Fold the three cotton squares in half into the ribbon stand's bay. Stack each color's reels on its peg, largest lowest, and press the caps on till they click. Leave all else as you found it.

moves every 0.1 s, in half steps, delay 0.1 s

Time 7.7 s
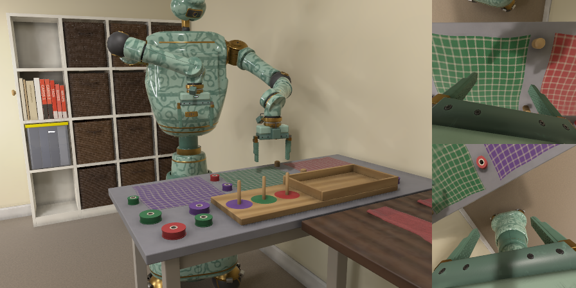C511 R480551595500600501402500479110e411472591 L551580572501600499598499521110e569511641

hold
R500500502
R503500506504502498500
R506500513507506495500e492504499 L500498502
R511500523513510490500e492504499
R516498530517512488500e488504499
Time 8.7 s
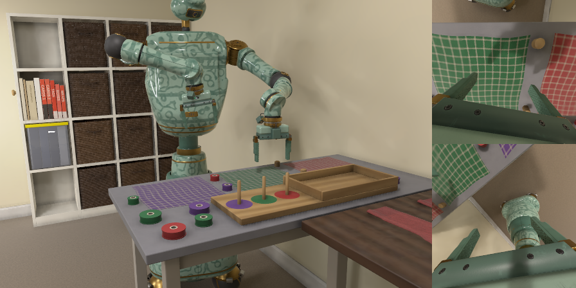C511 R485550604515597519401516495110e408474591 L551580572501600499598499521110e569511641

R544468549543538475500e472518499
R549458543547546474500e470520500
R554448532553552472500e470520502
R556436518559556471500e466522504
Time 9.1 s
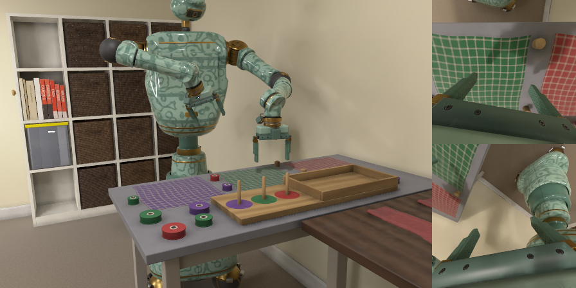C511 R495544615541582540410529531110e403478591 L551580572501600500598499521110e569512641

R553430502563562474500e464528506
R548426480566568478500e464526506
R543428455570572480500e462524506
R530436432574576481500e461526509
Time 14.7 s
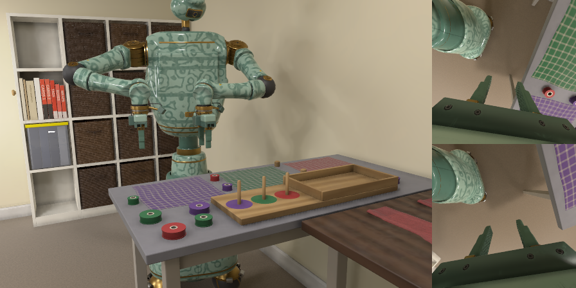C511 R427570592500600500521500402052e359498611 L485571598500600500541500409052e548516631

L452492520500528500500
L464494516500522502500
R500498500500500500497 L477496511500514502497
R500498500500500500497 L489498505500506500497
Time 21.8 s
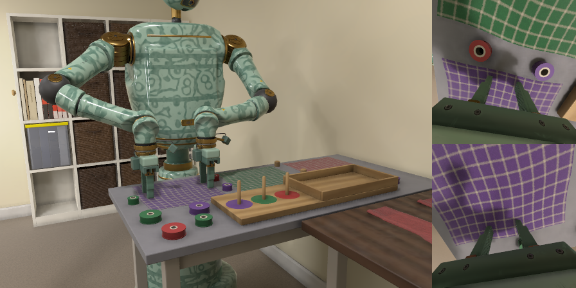C511 R446592515500600500543500410049e379509520 L491592536500600500543500410049e545527584

R500504500 L500506500
R500504502 L500506500
R500504502 L500506502
R500506502
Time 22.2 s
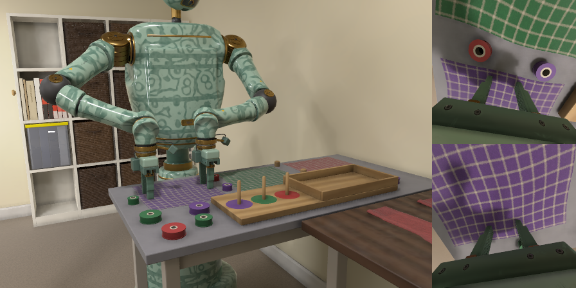C511 R446593515500600500543500410049e379510521 L491593536500600500543500410049e544527584

hold
hold
R500504502
R500504502500500500496 L500504502502498500496
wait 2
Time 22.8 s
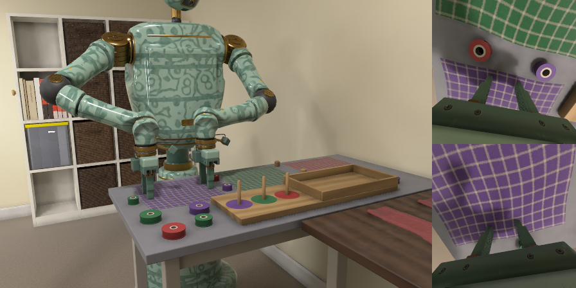C511 R446593515500600500543500410046e379510520 L491593536500600500544500410045e544527584

hold
R500504500500500500494 L500506502500500502494
hold
hold
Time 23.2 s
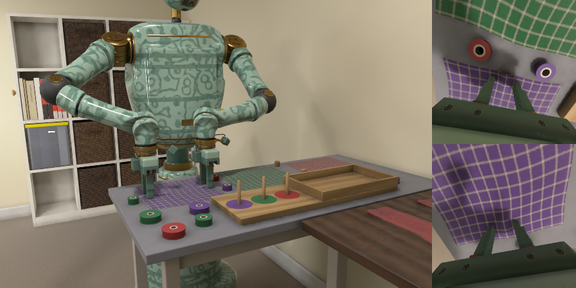C511 R446593515500600500543500410040e379510520 L491593536500600499544499410040e544527584

L500504502502500500500
R500504500500500500494 L500506502502500500495
hold
hold
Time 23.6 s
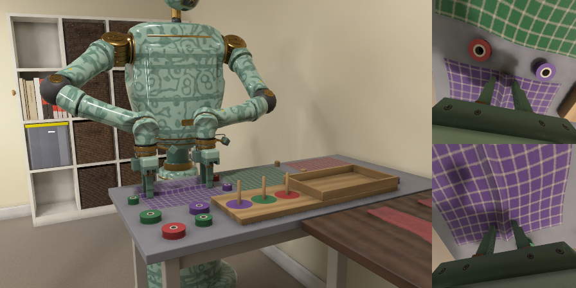C511 R446593515500600500543500410035e379510520 L491593536500600500544500410035e544527584

hold
R500506500500500500495 L500504502500500500494
hold
R500504502 L502506502
hold
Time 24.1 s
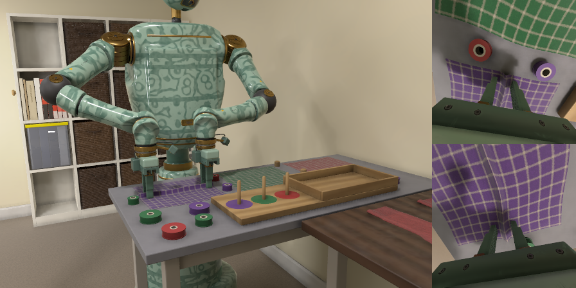C511 R446593515500600500543500410030e379510520 L491593536500600499543499410030e544527584

R500504500500500500494 L502506502502500500495
hold
hold
hold
R500506500498500500495 L500506502500500500494
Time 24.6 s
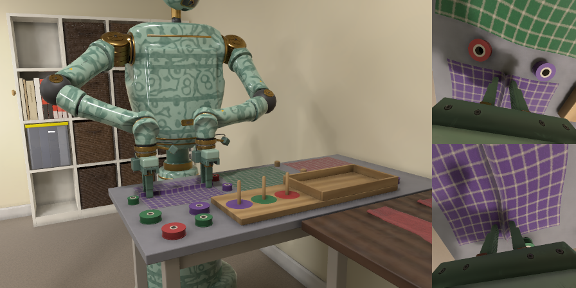C511 R446593515500600500543500410025e379510520 L491593536500600500543500410025e544527584

hold
R498504502
hold
R500504500500500500495 L500504502502500502495
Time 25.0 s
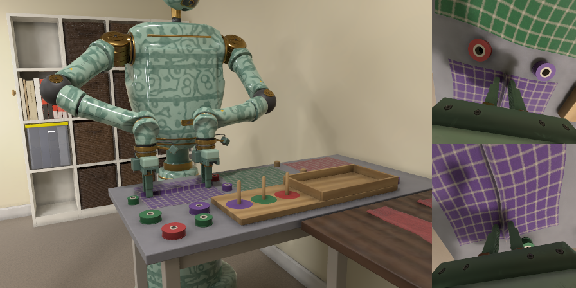C511 R446593515500600500543500410020e379510520 L491593536500600499543499410020e544527584

hold
L502506502500500500500
hold
R500506500500500500495 L500506502500500500495
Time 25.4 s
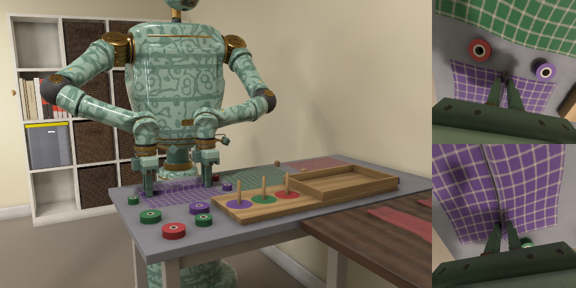C511 R446593515500600500543500410015e379510520 L491593536500600500543500410015e544527584

hold
R500504500
hold
R500504500500500500496 L502506502502500500497
hold
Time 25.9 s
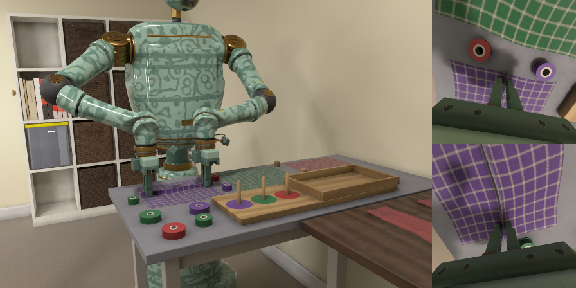C511 R446593515500600500543500410005e379510520 L491593536500600500543500410006e544527584

L502504502
L502504502500500500497
R500506500500500500495 L500506502
hold
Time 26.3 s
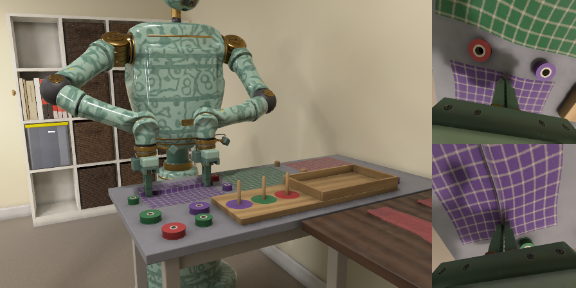C511 R446593515500600500543500410002e379510520 L491593536500600500543500410002e544527584

R498504500
hold
L500506502500500500490
hold
R500506500
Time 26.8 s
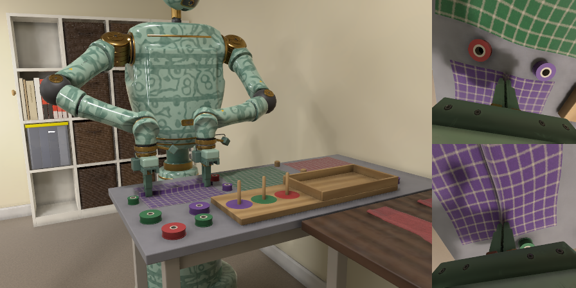C511 R446593515500600500543500410002e379510520 L491593536500600499543499410002e544527584

hold
hold
R500500500 L500500502
R500494500 L500494502
R500482500 L502482502
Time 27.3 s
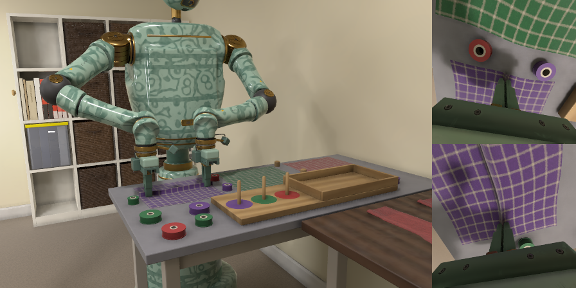C511 R446593515500600500543500410002e379510520 L491593536500600500543499410002e544527584

R500470500 L502470500
R500462500 L500462500
R498460500500500500500 L500458500
R500458502 L500458500
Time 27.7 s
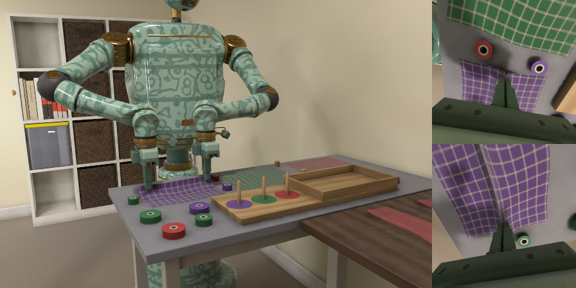C511 R446586515500600500543500410002e378507520 L491586537500600499543499410002e546525583

R500456502 L500458500
R500456500 L500456500502500502500
R500458500 L500456502
R500458500 L500456500
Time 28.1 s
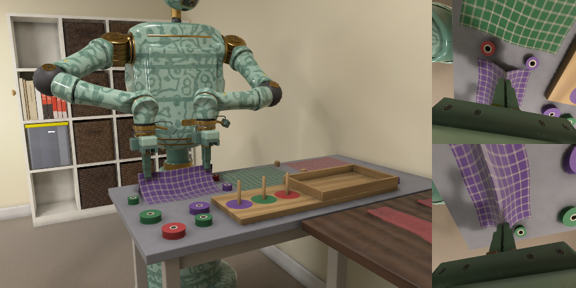C511 R446575515500600500543500410002e376501518 L491575536499600500543500410002e549518580

R500458500 L500458500
R500458500 L500458502
R500456500 L500456502
R500456502500500500500 L500456500
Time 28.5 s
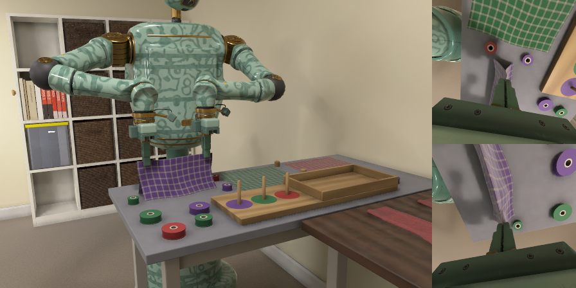C511 R446567515500600500543500410002e375498517 L491567537500600500543501410002e551514577

R500458502 L500456500
R500458500 L500456500
R502458500 L500458500
R500462502 L500462502
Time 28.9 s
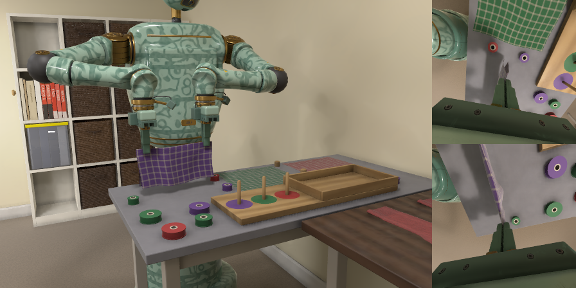C511 R446557515500600500544500410002e374493517 L491557536500600501543501410002e553507574

R500468502 L500468502e503484494
R500476500 L500478500
R500486500 L500486500
R500492500 L498492500
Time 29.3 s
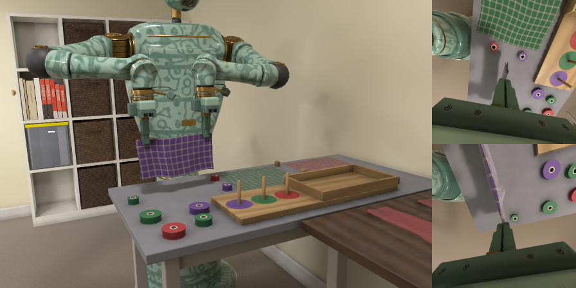C511 R446551515500600500544500410002e374489516 L491551536500600501543501410002e554503573

hold
hold
hold
hold
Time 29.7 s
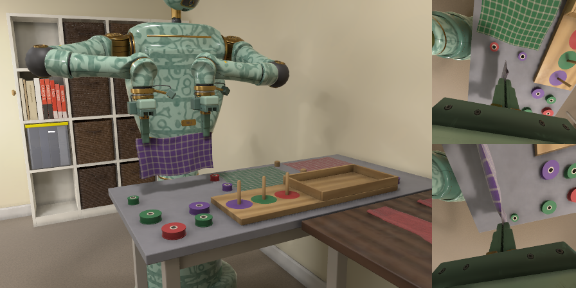C511 R446550515500600500544500410002e374489516 L491550536500600501543501410002e553502572

hold
R500502502
hold
hold
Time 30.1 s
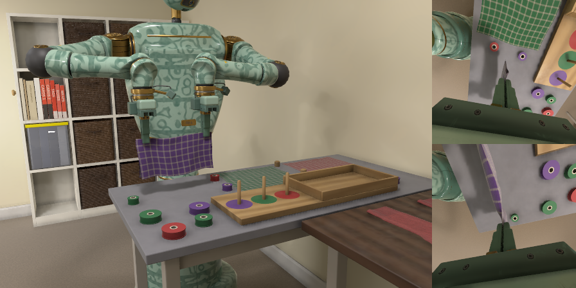C511 R446551515500600500544500410002e374489516 L491551536500600501543501410002e553502573

R500498500500500498500
hold
hold
hold
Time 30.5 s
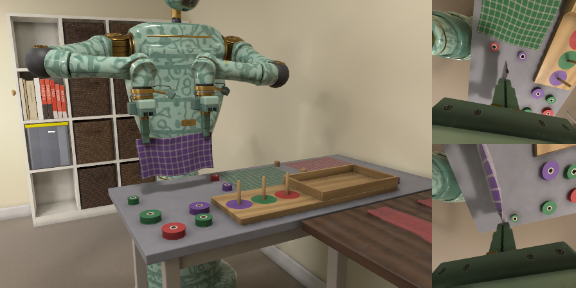C511 R446551515501600500544500410002e373489516 L491551536500600501543501410002e553502573

hold
hold
hold
hold
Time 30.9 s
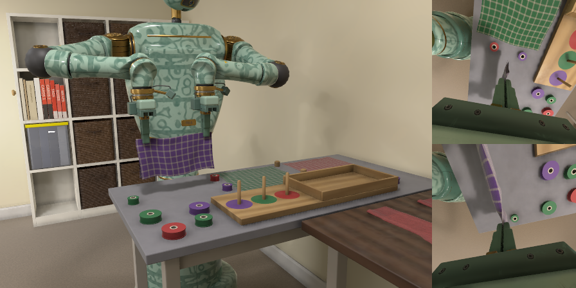C511 R446551515501600500544500410002e373489516 L491551536500600501543501410002e553502573

hold
hold
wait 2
B501503503
B506511513
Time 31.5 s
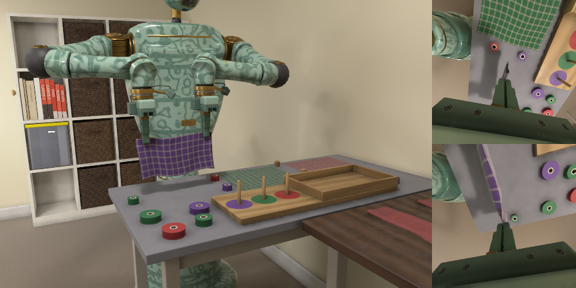C511 R447551515501600500544499410002e374489516 L492550537500600501544501410002e554502573

B511523526
R508500501 B515533538
B518540546
B520543550
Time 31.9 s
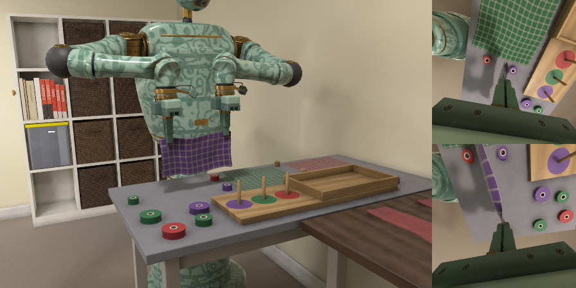C511 R474551515501600500553500415002e401489508 L516551541500600501553501415002e574502584

B520542549
B518538543
L498498502 B514530535
B509520523
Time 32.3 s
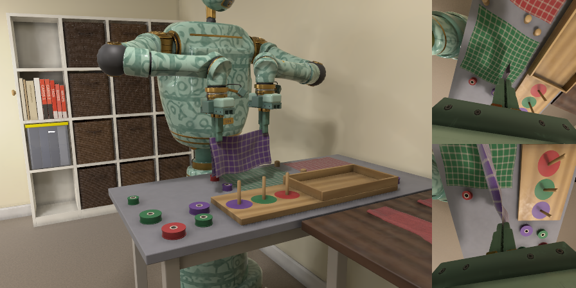C511 R504551518500600500563500422002e429489503 L543551550499600501563501422002e593502597

B504508509
hold
hold
hold
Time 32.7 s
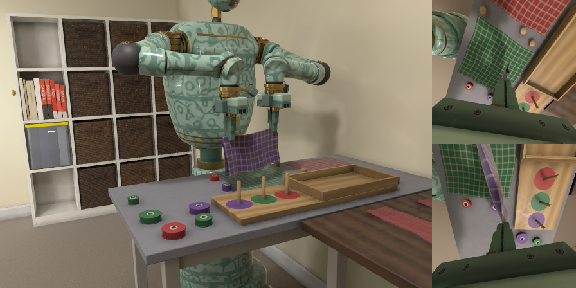C511 R510551520501600500565500424002e440489502 L548550552500600501565501424002e599502603

hold
hold
hold
hold
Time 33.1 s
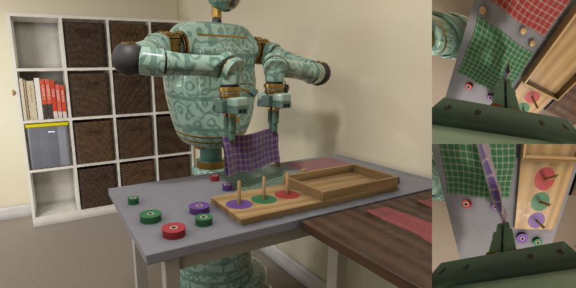C511 R510551520501600500565500424002e440489502 L548550552500600501565501424002e599502603

hold
hold
hold
hold
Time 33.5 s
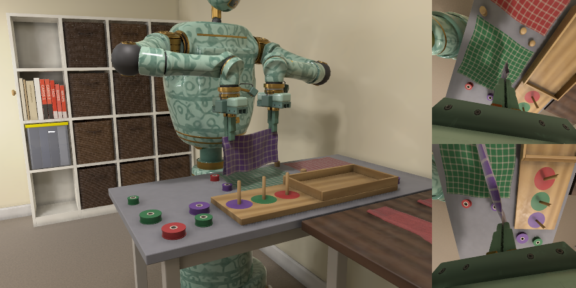C511 R510551520501600500565500424002e440489502 L548550552500600501565501424002e599502603

hold
hold
hold
hold
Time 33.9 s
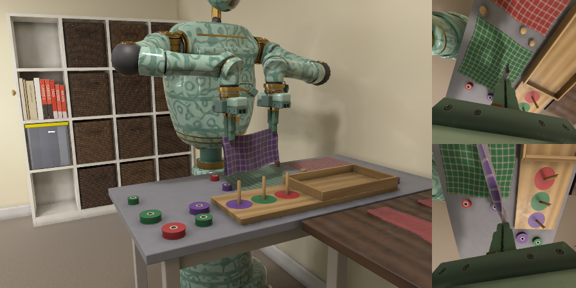C511 R510551520501600500565500424002e440489502 L548550552500600501565501424002e599502603

hold
hold
hold
hold
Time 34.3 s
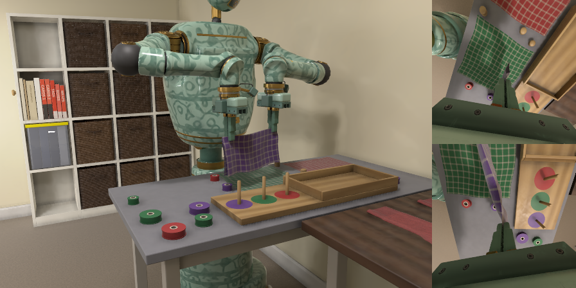C511 R510551520501600500565500424002e440489502 L548550552500600501565501424002e599502603

hold
hold
hold
hold
hold
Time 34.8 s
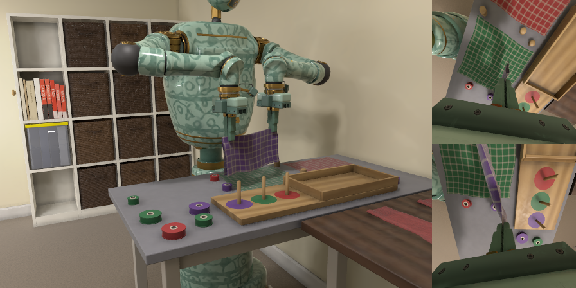C511 R510551520501600500565500424002e440489502 L548550552500600501565501424002e599502603

hold
R506498501 L506500501
R512498503498502500500 L514498500498502498500
R523500505498504498500 L526498501498504498500
R531500508498504498500 L536500500498506498500
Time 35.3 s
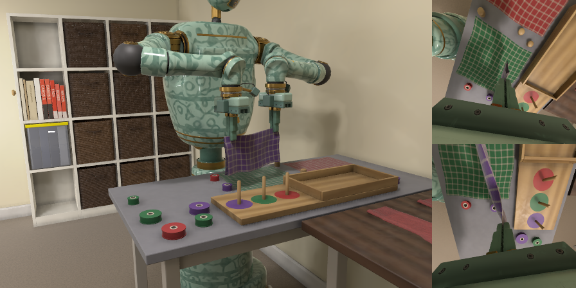C511 R512551520501600499564499424002e441489501 L550550552500600500564500423002e600502604

R542498511496506496500 L548500500496506496500
R548496511496508496500 L558498499494506497500
R552496512496510496500 L560498499494508497500
R556498512494510497500 L563500501495510495500
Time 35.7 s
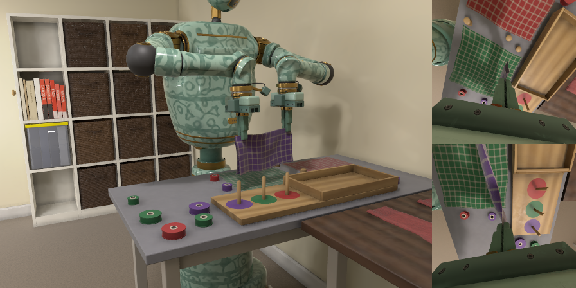C511 R522551522502600496560496420002e450490500 L562550552502600496560496420002e605503609

R558498513494508497500 L564500500495510495500
R556498514495508495500 L564500500496508496500e518512536
R556498512495510495500 L566498500494508497500
R554498512496510496500 L564498498493508495500
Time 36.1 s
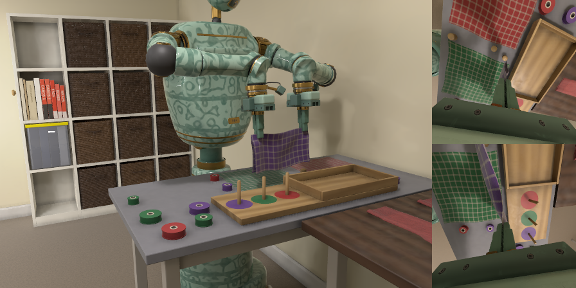C511 R534550525505600492554491416002e463490501 L576550552504600493554492416002e609504617

R556496512494508497500 L564498498493508495500
R556496512493508495500 L564500500495510495500
R554498510493508495500 L562500499493510495500
R551498506494508497500 L560498493493508495500
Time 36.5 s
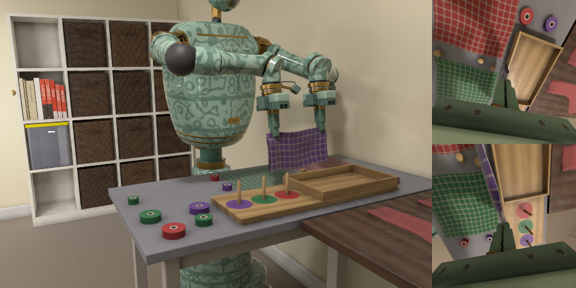C511 R549550528507599487547485413002e479490504 L592550551506599487547485413002e613506626

R552498496493508495500 L559498487493506495500
R551498486491506493500 L556500481489504495500
R548500476489502493500 L551502474487502493500
R545500469487502493500 L549502468487502491500
